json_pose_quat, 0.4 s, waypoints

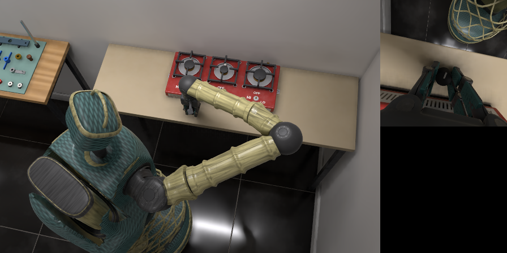R 502 -29 839, 0 0 -100, -38 93 0, 30. Base. Camera -60 -636 2482, 27 31 -91, 63 -77 -8
{"arm": {"position": [0.502, -0.029, 0.839], "rotation": [0.002, 0.193, -0.981, -0.001], "gripper": 0.030}, "base": [0.000, 0.000, 0.000]}

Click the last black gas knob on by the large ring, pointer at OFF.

{"arm": {"position": [0.507, -0.033, 0.866], "rotation": [0.002, 0.165, -0.986, -0.002], "gripper": 0.000}}
